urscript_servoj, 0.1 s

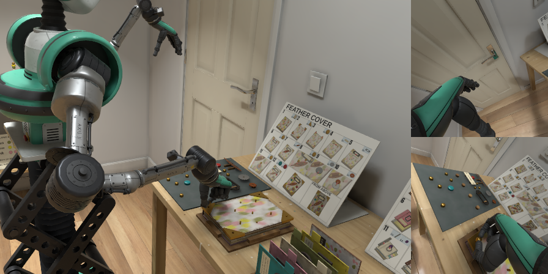R joints -37 47 23 122 61 -53 -19, 335 -356 43, -2 0 -100, 92 40 -1, 1, tips 18 35 106, 18 57 108, 7 45 63, -10 42 56, -22 42 51. L joints 59 30 -14 103 36 -112 20, 537 259 383, 0 0 -100, -100 0 0, 96, tips 15 12 123, 21 -106 124, 4 -106 125, -13 -107 122, -28 -104 102. Torso joints 321. Base. Camera -260 -1100 651, 56 74 -38, 81 -58 7
servoj([-0.6481, 0.8178, 0.3967, 2.1243, 1.0701, -0.9176, -0.3235]) # right
rq_move(252) # right
set_thumb([0.018, 0.035, 0.106]) # right
set_index([0.018, 0.057, 0.108]) # right
set_middle([0.007, 0.045, 0.063]) # right
set_ring([-0.010, 0.042, 0.056]) # right
set_little([-0.022, 0.042, 0.051]) # right
servoj([1.0211, 0.5313, -0.2378, 1.7946, 0.6246, -1.9530, 0.3407]) # left
rq_move(0) # left
set_thumb([0.015, 0.012, 0.123]) # left
set_index([0.021, -0.106, 0.124]) # left
set_middle([0.004, -0.106, 0.125]) # left
set_ring([-0.013, -0.107, 0.122]) # left
set_little([-0.028, -0.104, 0.102]) # left
set_torso([0.321])
set_base([0.000, 0.000, 0.0000])

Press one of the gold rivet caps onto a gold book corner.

servoj([-0.6419, 0.8148, 0.3775, 2.1086, 1.0632, -0.9032, -0.3306]) # right
rq_move(254) # right
set_thumb([0.019, 0.050, 0.097]) # right
set_index([0.021, 0.042, 0.098]) # right
set_middle([0.007, 0.044, 0.063]) # right
set_ring([-0.010, 0.043, 0.056]) # right
servoj([1.0209, 0.5315, -0.2375, 1.7955, 0.6246, -1.9533, 0.3409]) # left
set_base([0.000, 0.000, 0.0004])
